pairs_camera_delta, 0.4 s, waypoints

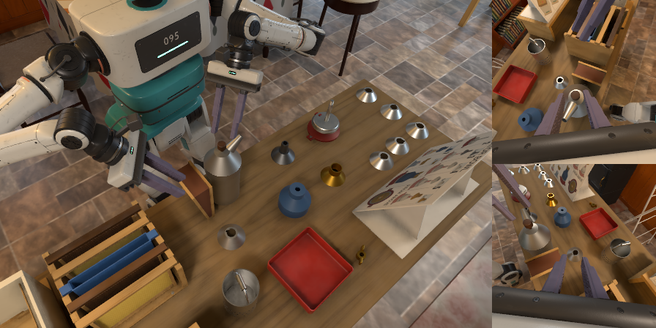R -158 48 808, 60 43 68, 7 81 -58, 32. L -56 -86 898, -20 90 38, -94 -29 18, 41. Base. Camera 958, 3 -59 -81

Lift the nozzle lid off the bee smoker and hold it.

R: position x=+0 y=+0 z=+0 | L: position x=-8 y=+41 z=+23 | base forward=+0 left=+0 turn_left=+0.0
